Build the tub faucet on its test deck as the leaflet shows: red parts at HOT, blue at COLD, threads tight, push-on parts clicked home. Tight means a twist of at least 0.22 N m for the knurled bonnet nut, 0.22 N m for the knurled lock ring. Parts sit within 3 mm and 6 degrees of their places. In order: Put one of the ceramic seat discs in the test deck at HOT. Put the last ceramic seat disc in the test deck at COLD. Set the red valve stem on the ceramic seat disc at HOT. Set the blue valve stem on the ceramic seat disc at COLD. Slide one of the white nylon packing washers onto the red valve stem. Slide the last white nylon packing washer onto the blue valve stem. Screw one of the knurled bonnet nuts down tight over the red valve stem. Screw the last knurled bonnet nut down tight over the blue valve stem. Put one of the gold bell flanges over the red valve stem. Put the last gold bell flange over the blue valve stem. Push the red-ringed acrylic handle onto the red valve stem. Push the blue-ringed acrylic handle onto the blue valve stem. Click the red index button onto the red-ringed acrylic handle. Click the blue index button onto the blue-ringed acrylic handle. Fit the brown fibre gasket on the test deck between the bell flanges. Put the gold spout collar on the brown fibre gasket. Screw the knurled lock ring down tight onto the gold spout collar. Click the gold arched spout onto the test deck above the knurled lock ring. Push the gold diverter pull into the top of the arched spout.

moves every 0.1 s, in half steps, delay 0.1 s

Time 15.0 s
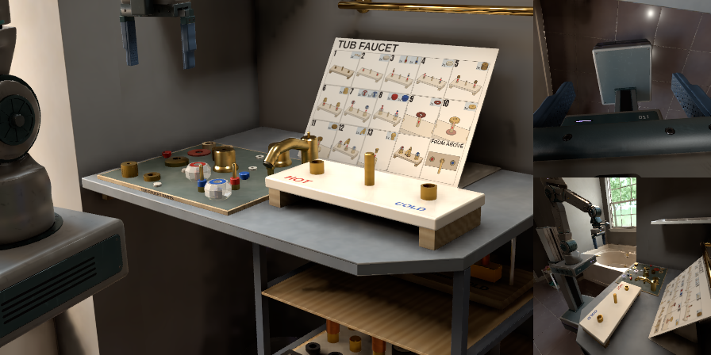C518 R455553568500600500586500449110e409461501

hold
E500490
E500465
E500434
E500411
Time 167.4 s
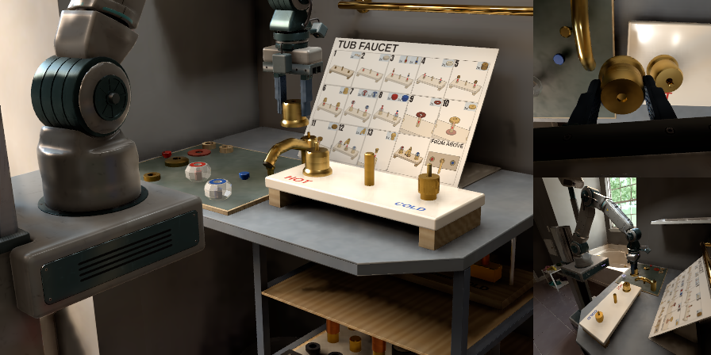C518 R515586614501600500580500440046e463475564

R580480420500506500500
R580488420500506500500
R580494420500506500500
R580500420498506499500
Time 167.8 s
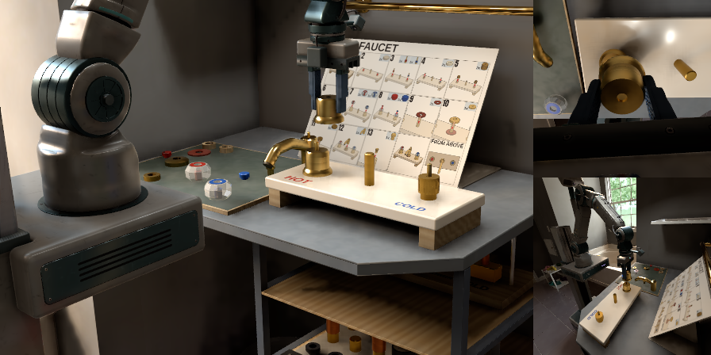C518 R532582598500600501577500436046e470475558

R578504419498506499500e538514487
R581508419500506500500e541518486
R580508420500506500500
R577508421500506500500
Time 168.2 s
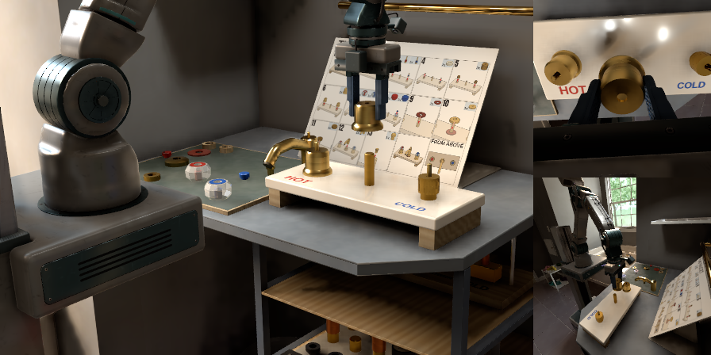C518 R548583581500600500574500433046e478479555

R571508428501506498500
R553516445
R534520466
R514514485498502499500
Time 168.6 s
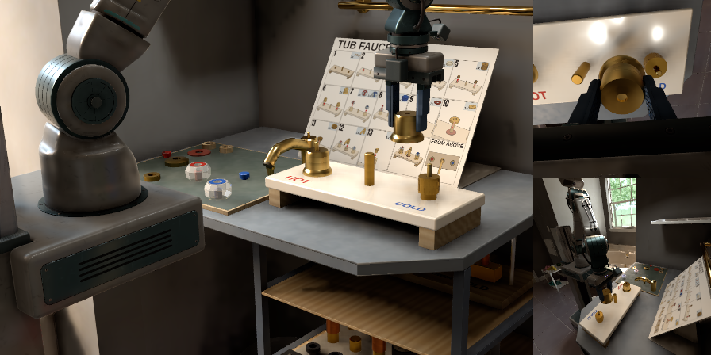C518 R560586568500600501572500431046e486483552

hold
hold
R500500500
hold
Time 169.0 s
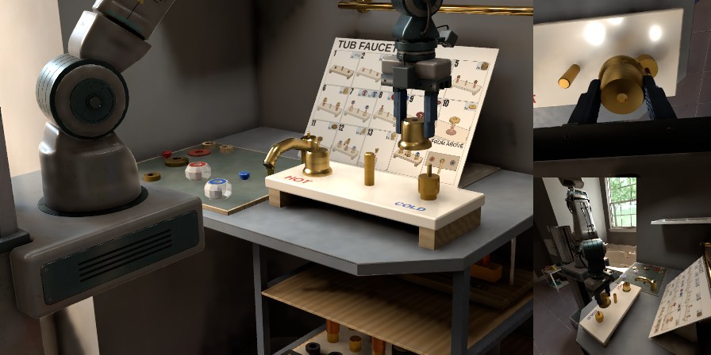C518 R562587567501600500572500430046e487483552

hold
R499500502
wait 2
R500500500
hold
R506502489
R516508472
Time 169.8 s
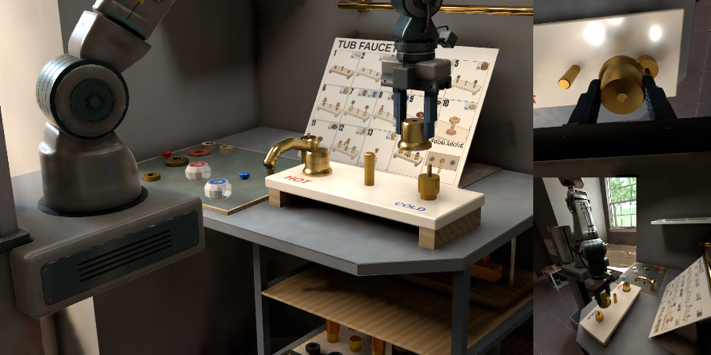C518 R562587567501600500572500430046e487484552

R525516458502500501500
R526526457
R518536471
R508548486
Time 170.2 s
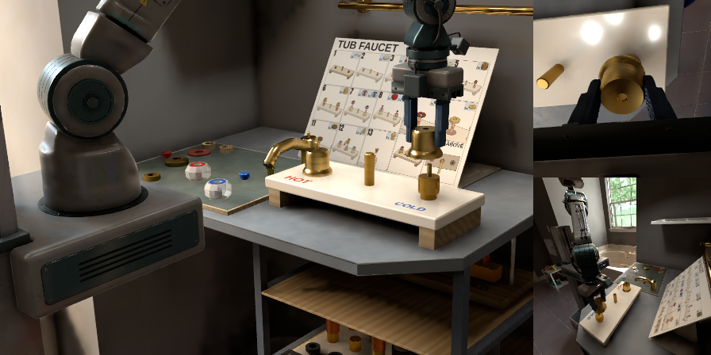C518 R566591559500600501572501430046e492487549

R501552496
R500552500
R500542500
R500530500
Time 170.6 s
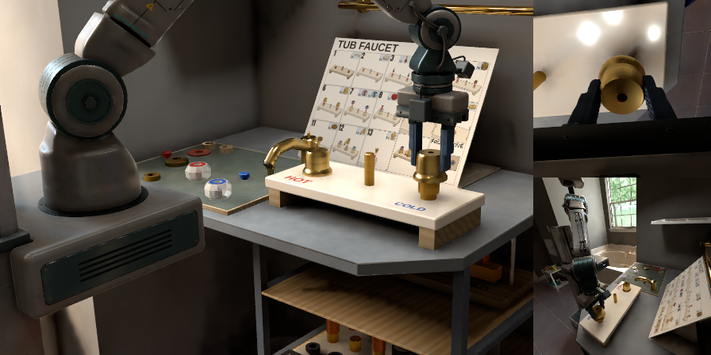C518 R567602558500600501572500430046e496491550

R500516500
R500508500
hold
hold
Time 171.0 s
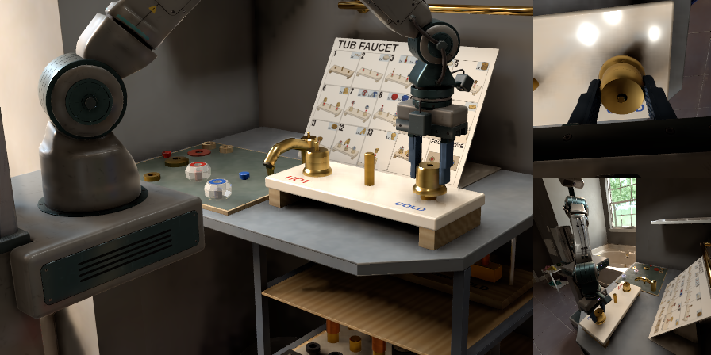C518 R567605558500600501572500430046e497492550

hold
hold
hold
R500498500
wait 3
R499508502
R499516502
R500518500
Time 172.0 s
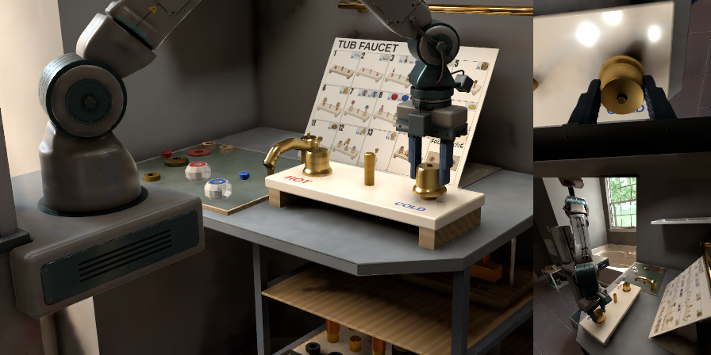C518 R566606558500600501572500430046e498493550

R500510500
hold
R498500499500500500514
R500500500
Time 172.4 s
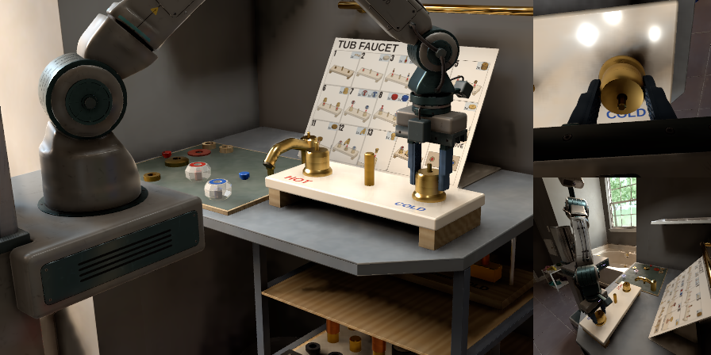C518 R566608558500600501572500430051e498493550

hold
R500500500
hold
hold
R500472500
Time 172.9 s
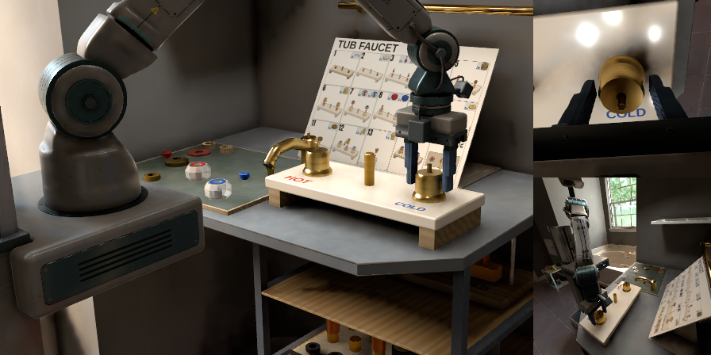C518 R566608558500600501572500430060e498493550

R496446502
R478426516501498498500
R454428533500496500509
R434448552498494499500
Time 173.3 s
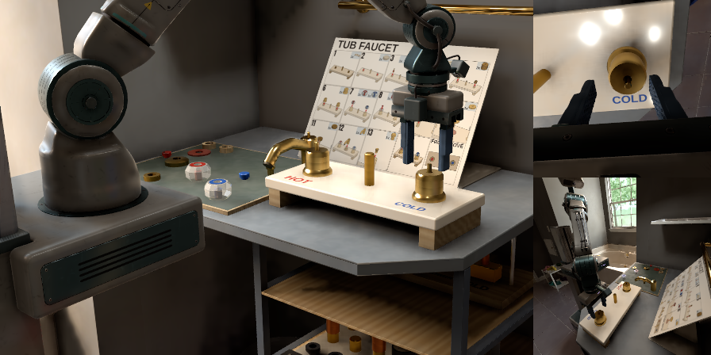C518 R562595561501600501572500431068e490486550

R419476561499494502500
R411496565499494502500
R410504567500494500500
R409506568500494500500
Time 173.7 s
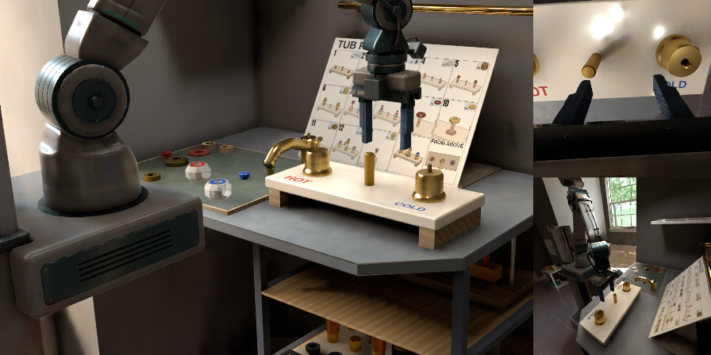C518 R545592574501600501575500434069e479479554

R409506568499494502500
R410506567499494502500
R410508567500494500500
R411512565502494501500
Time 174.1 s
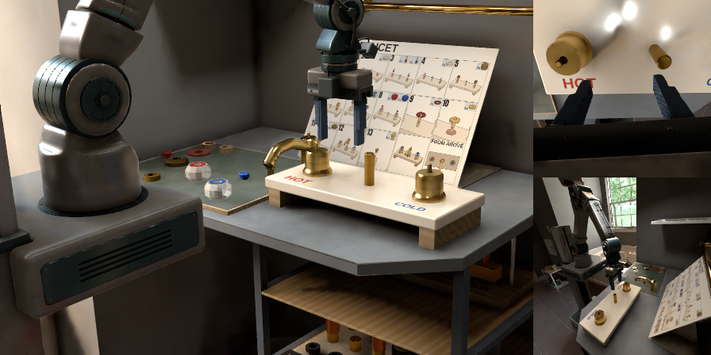C518 R527594588501600500578499438069e469475558

R411512565502494501500
R411514565499494502500
R410516567500494500500
R412520568500494500500e462504536
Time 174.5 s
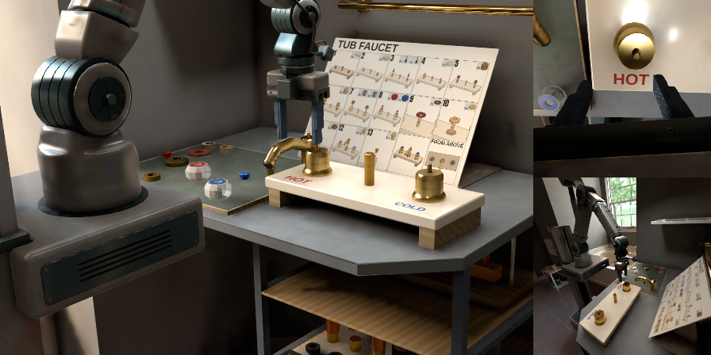C518 R509597602501600500581500441069e462474563

R413520567500492500500e462506539
R413522567499492502500
R411524565499494502500
R413526564502494501500
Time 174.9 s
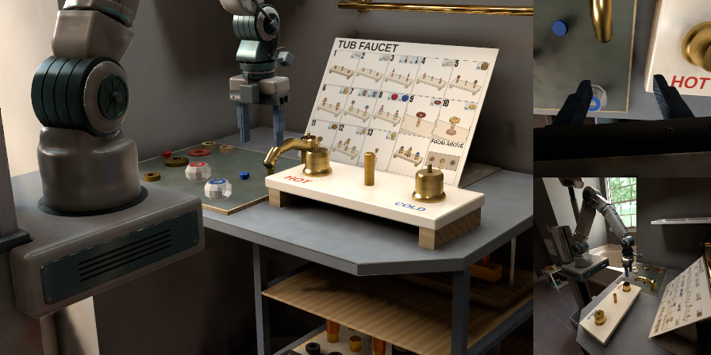C518 R491601616500600500583499445069e455476571

R413526567502494501500
R413526567500494500500
R414524565500494500500
R417524562500494500500
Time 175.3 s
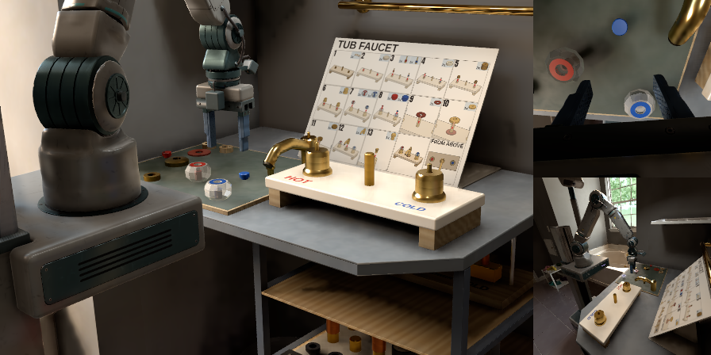C518 R473607629500600500586499448069e447480580

R423524557502494501500
R441528543
R465528526500498500500
R486518512
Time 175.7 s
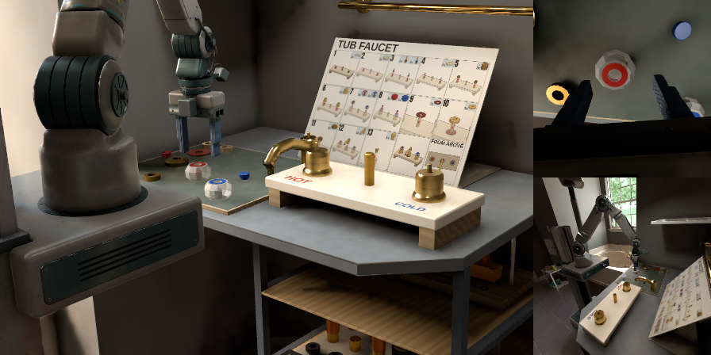C518 R461612638500600500587500451069e442484587

hold
hold
hold
hold
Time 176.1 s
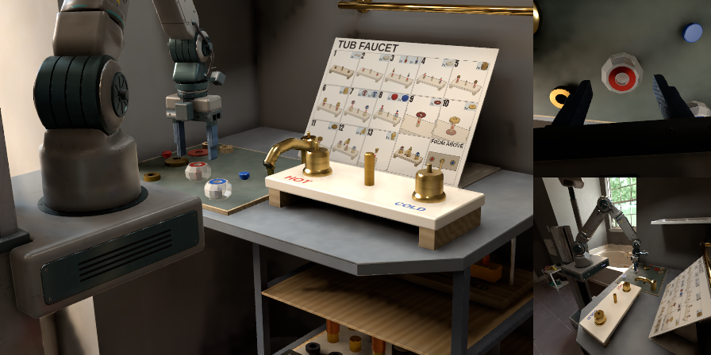C518 R460613639500600500587500451069e442485588

R501518498
R501536498
R500544500
R500538500
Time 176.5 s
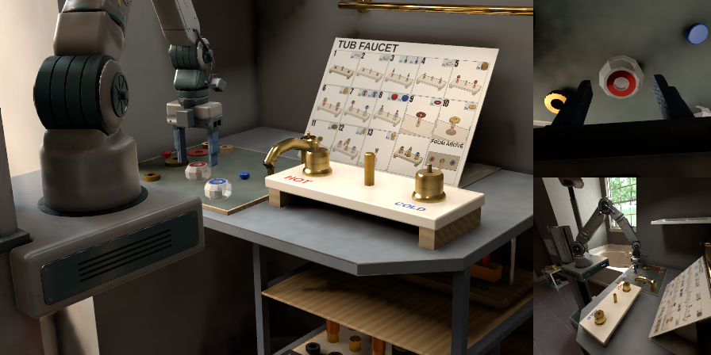C518 R460619639500600500587500451069e443488591

R500532500
R501528498
R500516500
R500506500
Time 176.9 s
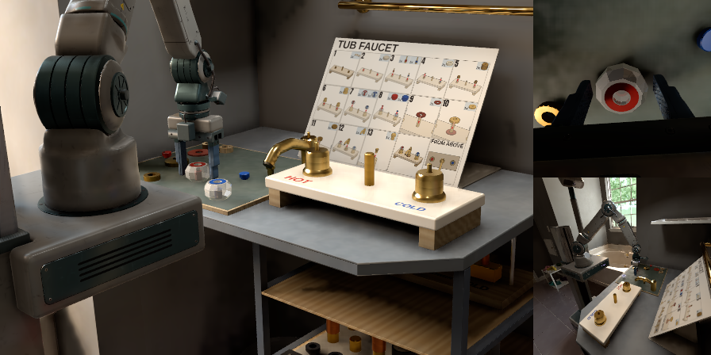C518 R460624639500600500587500451069e444492594

hold
R500500500500500500460
R500500500500500500460
R500500500500500500460
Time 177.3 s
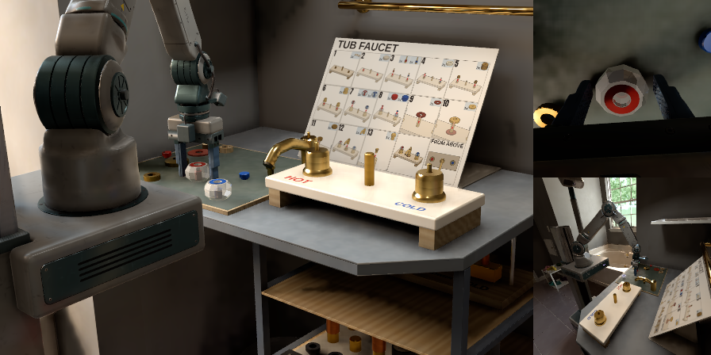C518 R460624639500600500587500451053e444492594

R501500498500500500490
R500498500500500500490
R500498500500500500490
R500500500
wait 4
R508476496
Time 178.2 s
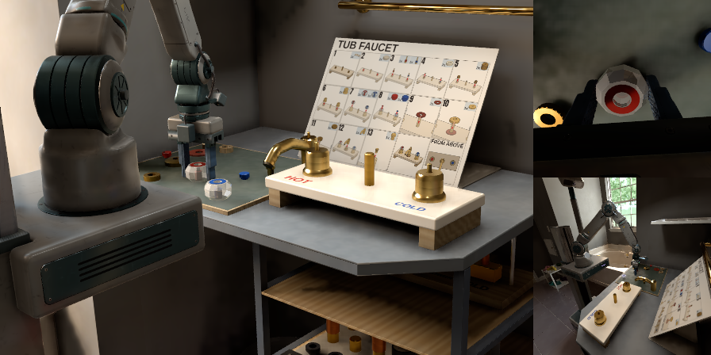C518 R460625639500600500587500451053e444492594

R520454490500502500500
R546444477502506501500
R568448464500510500500
R583452458500512500500
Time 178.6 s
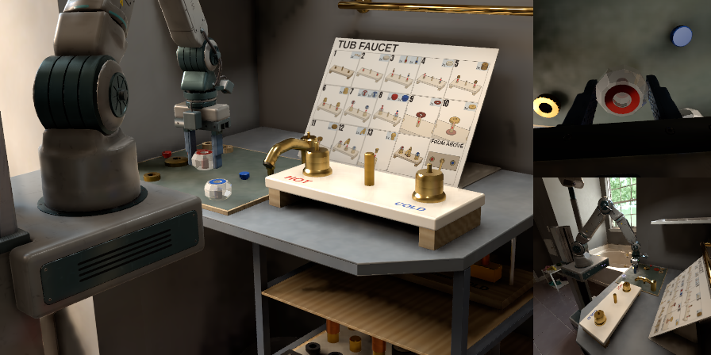C518 R468615635500600500585500448053e447485587

R587452456500512500500
R586452455500510500500
R587452456499510502500
R586452458499512502500
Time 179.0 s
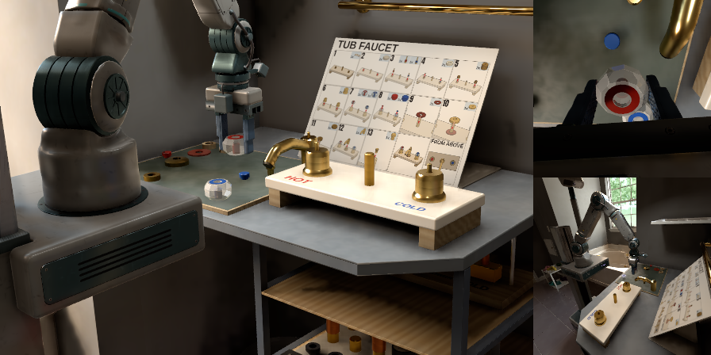C518 R486605626500600500581500442053e454480577

R586452458500512500500
R584452457498512499500
R584452457498510499500
R582456460500510500500
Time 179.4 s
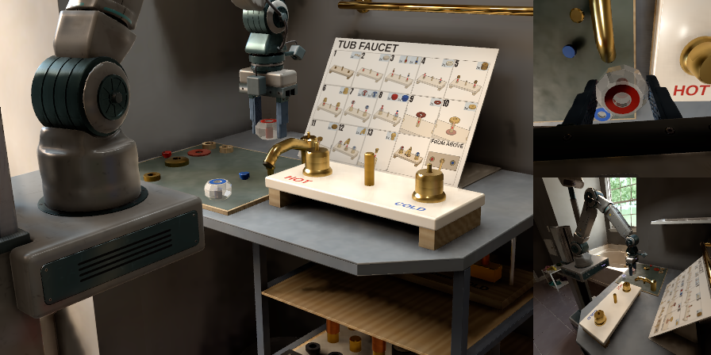C518 R503595617500600500576500435053e459477570

R578460462500510500500
R559478470500508500500
R538496481500506500500e510506503
R516506492e504506508
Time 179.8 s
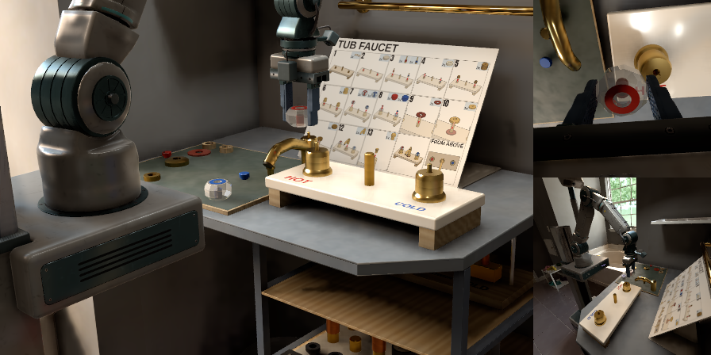C518 R516590610499600500572501431053e463476567

hold
hold
hold
R513504480
R525512461
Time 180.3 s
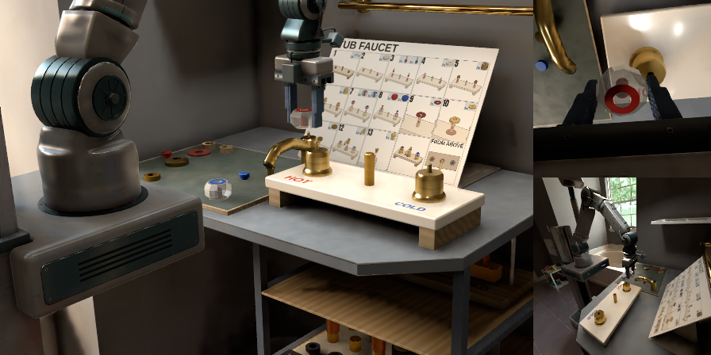C518 R516591610499600500572500430053e463477567

R528520454
R521526463
R510526480498500499500
R505522494
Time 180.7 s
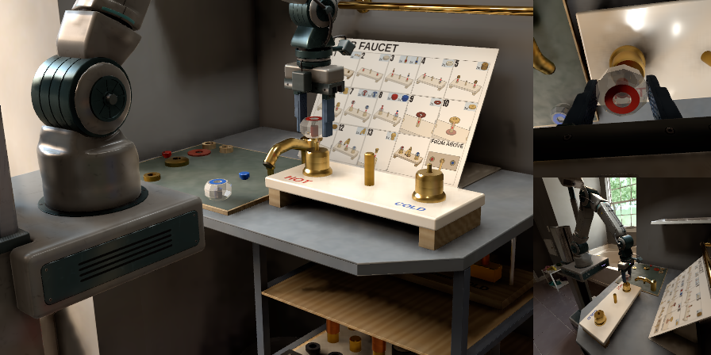C518 R521595602499600500572501430053e467478566

R500514500
hold
hold
hold
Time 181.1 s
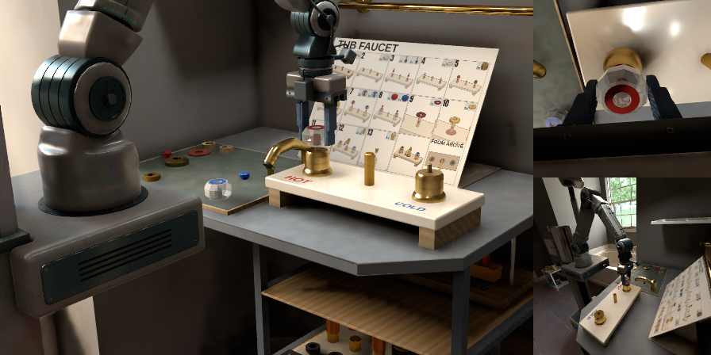C518 R521598602500600499572500430053e468479567

R500506500
R501512498
R501514498
R500514500
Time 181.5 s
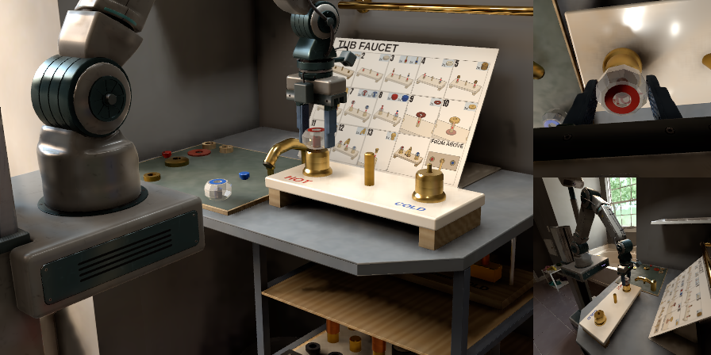C518 R521600602500600499572500430053e469479567

R502520501
R500528500
R500530500
R502526501
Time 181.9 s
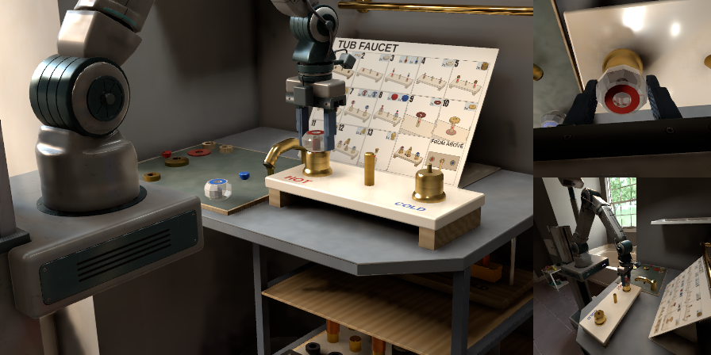C518 R521600602500600500572500430053e469480568

R502516501
R502506501
R502500501
R502496501
